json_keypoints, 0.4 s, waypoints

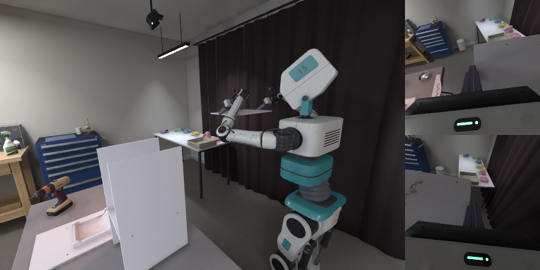R 610 -271 583, 86 -8 -50, -7 -100 4, 0. L 619 163 581, 87 3 -50, 2 -100 -3, 0. Base. Camera -410 979 703, 83 -52 -22, -54 -84 -3
{"right": {"points": [506.3, -261.4, 642.8, 610.5, -261.0, 582.4, 609.1, -280.9, 583.1]}, "left": {"points": [515.3, 159.0, 640.4, 619.5, 153.0, 580.3, 619.0, 173.0, 580.8]}, "base": [0.0, 0.0, 0.000]}

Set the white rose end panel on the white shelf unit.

{"right": {"points": [502.5, -245.8, 645.4, 607.2, -236.7, 586.6, 607.1, -256.7, 586.7]}, "left": {"points": [510.4, 145.4, 643.0, 614.8, 130.8, 584.8, 615.6, 150.8, 584.7]}, "base": [14.0, -0.2, -0.011]}
